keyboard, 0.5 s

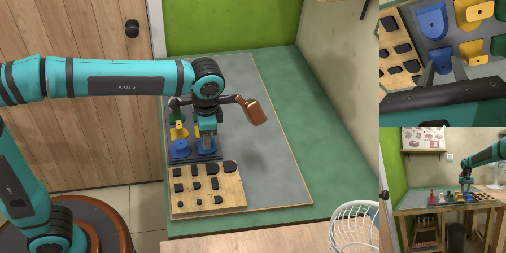R 18 759 698, 0 100 0, -11 0 99, 37. Base. Camera 823, -3 71 70, 100 4 0

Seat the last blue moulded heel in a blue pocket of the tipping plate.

> f5 x10
